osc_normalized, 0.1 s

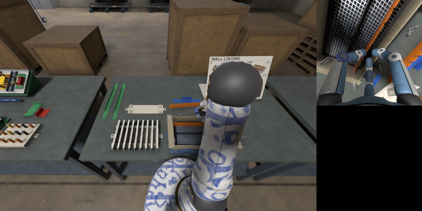R 441 -119 948, -4 3 -100, 100 0 -4, 16, tips 0 -16 147, 14 8 146, -14 8 146. Base. Head 0 49. Camera 18 152 1546, 66 0 -75, 0 -100 0

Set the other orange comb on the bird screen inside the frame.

[0.131, 0.085, 0.049, -0.013, -0.013, 0.029, 0.76, 0.000, 0.000, 0.000, 0.000, 0.000, 0.000, 0.000, 0.000, 0.000, 0.000, 0.000, 0.000, 0.000, 0.000]
